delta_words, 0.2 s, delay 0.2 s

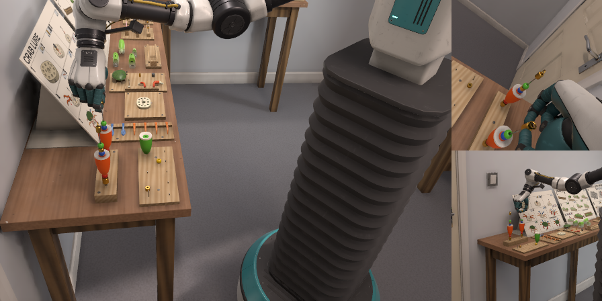R -249 510 760, 0 100 0, 11 0 -99, 0, tips 18 35 106, 19 56 108, 6 45 63, -10 43 56, -22 42 51. Base. Camera 691, 6 62 78, 100 -10 0

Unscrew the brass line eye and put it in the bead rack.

R away 2 tipaway 1 cw 7t500499500i500501500m500500500r499500500l500500500 B500500500
